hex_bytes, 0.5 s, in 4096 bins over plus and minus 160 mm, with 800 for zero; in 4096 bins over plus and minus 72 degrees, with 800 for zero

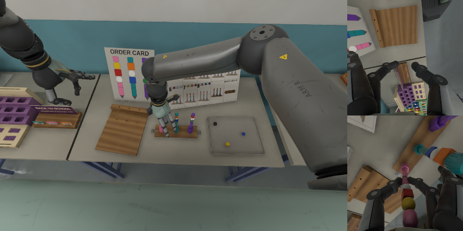R -59 634 359, 0 100 -2, 60 -1 -80, 7, tips 0 -14 143, 23 77 145, 0 11 146, -23 82 144. L -360 427 336, 1 100 0, -33 0 -94, 27, tips 0 23 144, 23 -100 131, 0 -22 146, -23 -102 129. Base. Head 2 59. Camera 761, 0 86 52, 100 0 0

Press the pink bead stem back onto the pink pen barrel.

8088008B7800800800FFF8008008008008008008008008008008008008028057FD800800800C89800800800800800800800800800800800800800800800800800
